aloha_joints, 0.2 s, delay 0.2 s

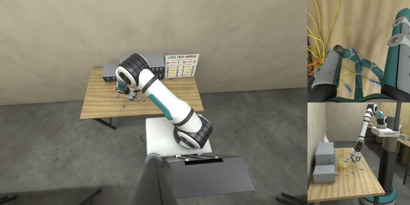R joints -46 60 93 -33 33 -55, 488 336 54, 20 -23 -95, -61 73 -31, 11, tips 0 -13 132, 110 -36 132, 9 11 133, -8 11 133, -107 -35 134. Torso joints 867. Base. Camera 1 185 950, 41 -3 -91, -8 -100 0
[-0.804, 1.048, 1.619, -0.583, 0.584, -0.955, 0.07, 0.000, -0.013, 0.132, 0.110, -0.036, 0.132, 0.009, 0.011, 0.133, -0.008, 0.011, 0.133, -0.107, -0.035, 0.134, 0.867, 0.000, 0.000, 0.000]

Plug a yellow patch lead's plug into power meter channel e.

[-0.803, 1.050, 1.614, -0.580, 0.588, -0.959, 0.07, 0.000, -0.013, 0.133, 0.114, -0.037, 0.129, 0.008, 0.011, 0.133, -0.007, 0.012, 0.133, -0.112, -0.037, 0.130, 0.867, 0.000, 0.000, 0.000]
